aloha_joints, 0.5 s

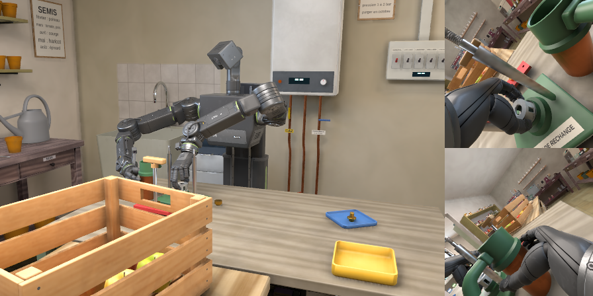R joints 61 55 -87 94 41 18 116, 575 -113 917, 4 100 -7, 100 -4 0, 75, tips 13 -5 104, 17 83 105, 3 84 105, -10 83 102, -23 81 89. L joints 110 16 -122 99 62 -62 87, 567 35 904, 4 15 -99, -100 9 -2, 33, tips 13 -14 105, 20 -60 105, 6 -60 106, -8 -34 56, -18 -33 50. Torso joints 659. Base. Camera 1690 733 1302, -88 -42 -20, -43 90 1
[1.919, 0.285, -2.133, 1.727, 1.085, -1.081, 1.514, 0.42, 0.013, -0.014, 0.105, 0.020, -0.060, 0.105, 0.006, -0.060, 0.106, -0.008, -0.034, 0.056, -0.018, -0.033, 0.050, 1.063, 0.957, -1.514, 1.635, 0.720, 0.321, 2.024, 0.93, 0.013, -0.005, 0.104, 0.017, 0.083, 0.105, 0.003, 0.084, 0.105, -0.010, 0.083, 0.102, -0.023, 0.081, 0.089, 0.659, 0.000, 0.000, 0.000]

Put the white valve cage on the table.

[1.919, 0.285, -2.133, 1.727, 1.085, -1.081, 1.514, 0.19, 0.014, -0.029, 0.102, 0.019, -0.053, 0.104, 0.005, -0.052, 0.103, -0.008, -0.034, 0.052, -0.017, -0.034, 0.046, 1.059, 0.957, -1.509, 1.639, 0.722, 0.317, 2.019, 0.93, 0.013, -0.004, 0.104, 0.017, 0.083, 0.105, 0.003, 0.084, 0.106, -0.011, 0.084, 0.102, -0.023, 0.083, 0.088, 0.659, 0.000, 0.000, 0.000]
